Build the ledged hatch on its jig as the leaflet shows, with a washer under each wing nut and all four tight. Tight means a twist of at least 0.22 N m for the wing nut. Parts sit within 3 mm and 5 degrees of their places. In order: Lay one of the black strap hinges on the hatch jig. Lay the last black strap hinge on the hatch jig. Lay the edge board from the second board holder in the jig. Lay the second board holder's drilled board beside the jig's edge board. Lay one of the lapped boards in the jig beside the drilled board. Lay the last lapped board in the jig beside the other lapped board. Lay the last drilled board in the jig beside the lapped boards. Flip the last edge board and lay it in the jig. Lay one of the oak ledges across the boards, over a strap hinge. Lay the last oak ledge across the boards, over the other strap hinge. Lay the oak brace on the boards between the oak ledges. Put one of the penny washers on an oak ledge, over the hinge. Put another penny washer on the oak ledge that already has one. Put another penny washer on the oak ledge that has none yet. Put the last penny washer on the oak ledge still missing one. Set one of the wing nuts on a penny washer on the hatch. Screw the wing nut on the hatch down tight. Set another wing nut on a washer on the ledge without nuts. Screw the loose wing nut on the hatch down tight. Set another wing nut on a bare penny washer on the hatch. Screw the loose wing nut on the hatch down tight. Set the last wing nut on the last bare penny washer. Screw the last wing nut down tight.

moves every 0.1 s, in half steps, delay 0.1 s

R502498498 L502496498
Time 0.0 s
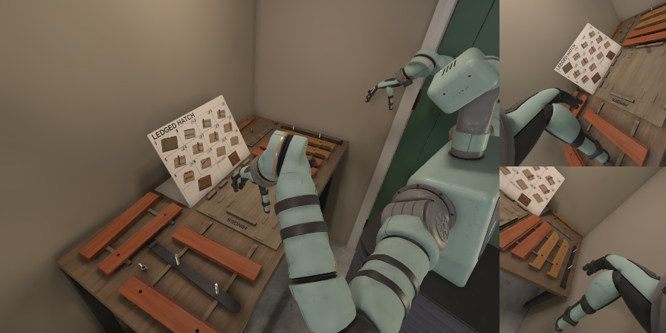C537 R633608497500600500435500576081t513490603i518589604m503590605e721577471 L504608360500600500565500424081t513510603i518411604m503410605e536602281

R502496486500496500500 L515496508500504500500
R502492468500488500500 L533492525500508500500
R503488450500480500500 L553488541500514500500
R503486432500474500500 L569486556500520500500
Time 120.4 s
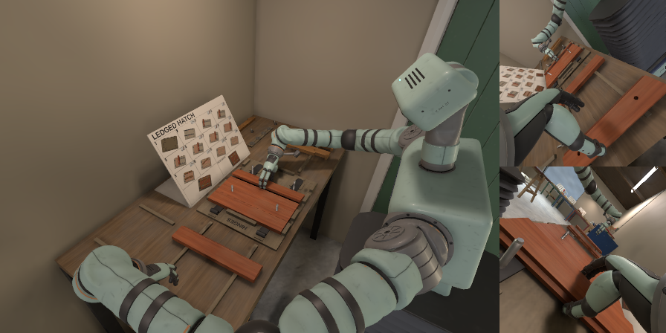C537 R521670445486595473451470418053t514506604i518572605m503572605e609640481 L452652325494599490451488414071t513502604i517419606m503419605e507608280

Rt500499500i500502500m500502500
Rt500498500i500502500m500503500
Rt500495500i500505500m500505500
Rt499496500i500504500
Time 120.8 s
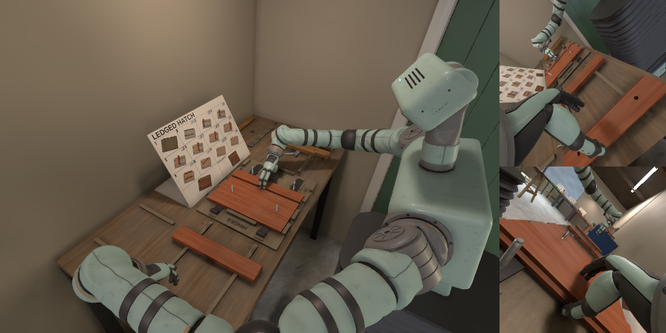C537 R521670445486595473451470418058t514504604i518574605m503575605e609640481 L452652325494599490451488414071t513502604i517419606m503419605e507608280

Rt499498500i500502500m500502500
hold
hold
R501498496
R499498492
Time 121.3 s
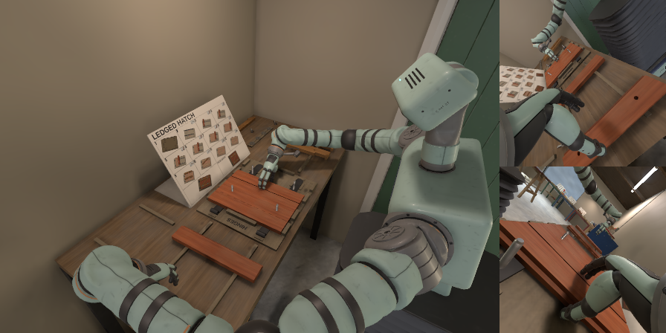C537 R521670445486595473451470418065t513501604i518577605m503578605e609640481 L452652325494599490451488414071t513502604i517419606m503419605e507608280

R497498490t499501500
R497498492
R502498500
R507498509
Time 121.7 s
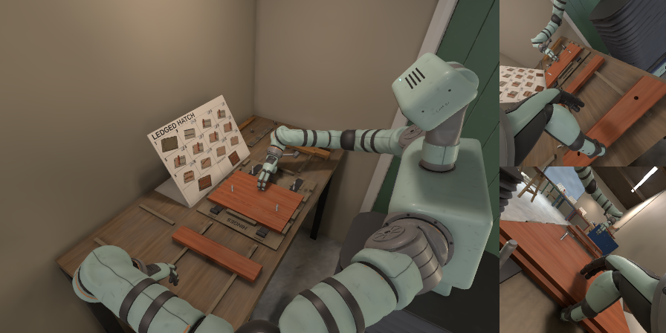C537 R520670443486595474451470418065t512500604i518577605m503578605e608640480 L452652325494599490451488414071t513502604i517419606m503419605e507608280

hold
hold
hold
R510472501500502500500 L502518500
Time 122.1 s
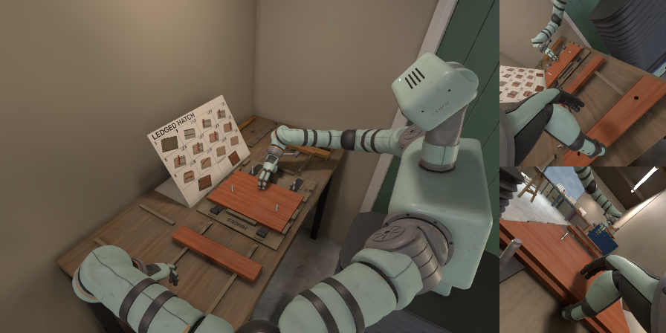C537 R521670444486595473451470418063t512502604i518577605m503578605e608640480 L452652325494599490451488414071t513502604i517419606m503419605e507608280

R520446505502506500500 L502540502
R545444512506516497500t500499500 L502544502
R572452520509526493500e577454543 L502536500
R588464522509532493500 L504518503
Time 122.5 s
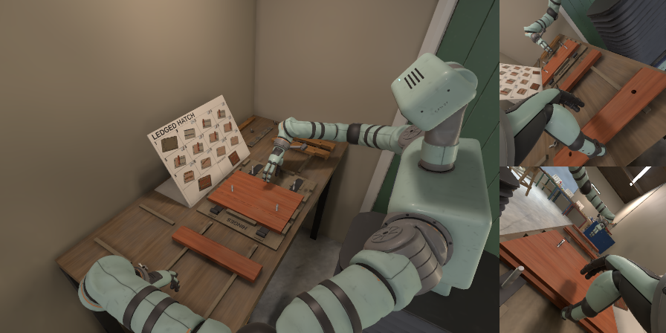C537 R527661446485597479443474422064t512501604i518577605m503578605e614635485 L452661325494599490451488414071t513502604i517419606m503419605e507612281

R592472522509532491500 L504502501
R592476524510532489500
R590478524508532489500
R589476526508534489500
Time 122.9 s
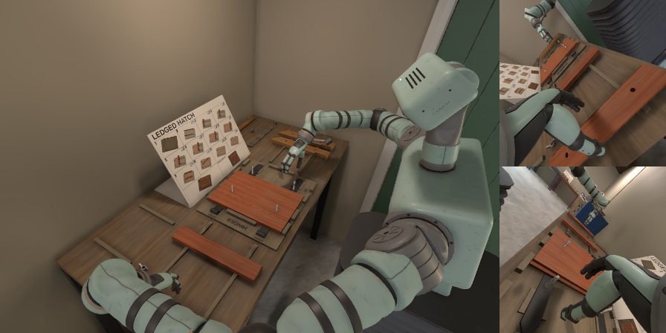C537 R545655451487598489426483435064t512501604i518577605m503578605e636623492 L452662325494599490451488414071t513502604i517419606m503419605e507614281

R589476526508534487500
R590476524506532487500
R586478524506530487500
R568482519504526488500
